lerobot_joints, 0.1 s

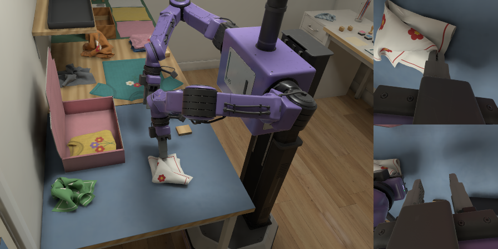R joints 109 70 65 133 -73 -70 82, 413 -171 138, 19 29 -94, 4 -96 -29, 46. L joints 102 -4 55 92 -50 -94 115, 396 13 26, 1 41 -91, -2 -91 -41, 2. Torso joints 728. Base. Camera 631 825 896, -28 -71 -64, -95 31 7
{"right_j1.pos": 108.9, "right_j2.pos": 70.0, "right_j3.pos": 64.6, "right_j4.pos": 133.4, "right_j5.pos": -73.4, "right_j6.pos": -70.3, "right_j7.pos": 81.7, "right_grip.pos": 49, "left_j1.pos": 101.6, "left_j2.pos": -3.5, "left_j3.pos": 55.1, "left_j4.pos": 92.1, "left_j5.pos": -50.2, "left_j6.pos": -94.1, "left_j7.pos": 115.4, "left_grip.pos": 2, "t1.pos": 727.5, "forward.pos": 0.0, "left.pos": 0.0, "turn_left.pos": 0.0}

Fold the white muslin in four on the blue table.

{"right_j1.pos": 108.9, "right_j2.pos": 70.0, "right_j3.pos": 64.6, "right_j4.pos": 133.4, "right_j5.pos": -73.4, "right_j6.pos": -70.2, "right_j7.pos": 81.7, "right_grip.pos": 49, "left_j1.pos": 101.6, "left_j2.pos": -3.6, "left_j3.pos": 55.1, "left_j4.pos": 92.0, "left_j5.pos": -50.2, "left_j6.pos": -94.1, "left_j7.pos": 115.4, "left_grip.pos": 12, "t1.pos": 727.5, "forward.pos": 0.0, "left.pos": 0.0, "turn_left.pos": 0.0}
